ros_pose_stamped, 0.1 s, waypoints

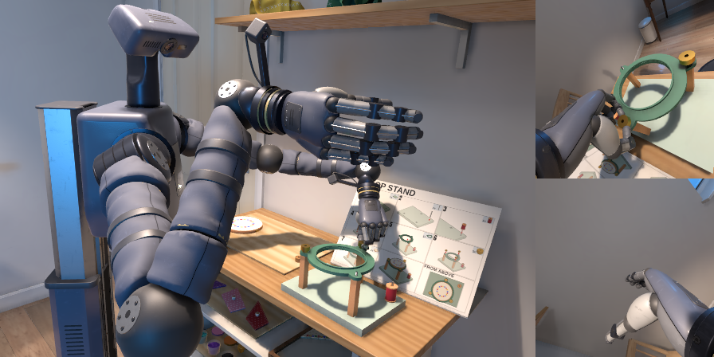R 427 -469 555, 99 -13 0, -13 -99 -7, 96, tips 15 -12 123, 21 106 124, 4 106 125, -13 107 122, -28 104 102. L 615 68 130, 0 0 -100, 12 99 0, 10, tips 18 -29 106, 18 -64 108, 6 -45 63, -10 -42 56, -22 -42 51. Base. Camera 227 -932 600, 11 96 -26, 99 -10 4
right_pose: {position: {x: 0.4275, y: -0.4695, z: 0.5554}, orientation: {x: 0.703, y: -0.071, z: 0.707, w: 0.024}}
right_gripper: {position: 0.0960}
right_thumb: {thumb_x: 0.0149, thumb_y: -0.0120, thumb_z: 0.1231}
right_index: {index_x: 0.0211, index_y: 0.1057, index_z: 0.1242}
right_middle: {middle_x: 0.0039, middle_y: 0.1064, middle_z: 0.1253}
right_ring: {ring_x: -0.0125, ring_y: 0.1067, ring_z: 0.1216}
right_little: {little_x: -0.0282, little_y: 0.1044, little_z: 0.1022}
left_pose: {position: {x: 0.6155, y: 0.0681, z: 0.1296}, orientation: {x: -0.061, y: -0.998, z: 0.001, w: 0.002}}
left_gripper: {position: 0.0102}
left_thumb: {thumb_x: 0.0185, thumb_y: -0.0291, thumb_z: 0.1063}
left_index: {index_x: 0.0176, index_y: -0.0639, index_z: 0.1080}
left_middle: {middle_x: 0.0061, middle_y: -0.0447, middle_z: 0.0626}
left_ring: {ring_x: -0.0103, ring_y: -0.0422, ring_z: 0.0561}
left_little: {little_x: -0.0220, little_y: -0.0417, little_z: 0.0505}
base: {forward: 0.0000, left: 0.0000, turn_left: 0.000}

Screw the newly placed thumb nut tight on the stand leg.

right_pose: {position: {x: 0.4278, y: -0.4694, z: 0.5551}, orientation: {x: 0.703, y: -0.071, z: 0.707, w: 0.024}}
left_pose: {position: {x: 0.6154, y: 0.0685, z: 0.1284}, orientation: {x: -0.035, y: -0.999, z: 0.001, w: 0.002}}
left_gripper: {position: 0.0074}
left_thumb: {thumb_x: 0.0195, thumb_y: -0.0291, thumb_z: 0.1063}
left_index: {index_x: 0.0176, index_y: -0.0629, index_z: 0.1080}
left_middle: {middle_x: 0.0061, middle_y: -0.0444, middle_z: 0.0635}
left_ring: {ring_x: -0.0101, ring_y: -0.0420, ring_z: 0.0564}
left_little: {little_x: -0.0210, little_y: -0.0403, little_z: 0.0517}
base: {forward: 0.0002, left: 0.0000, turn_left: 0.000}
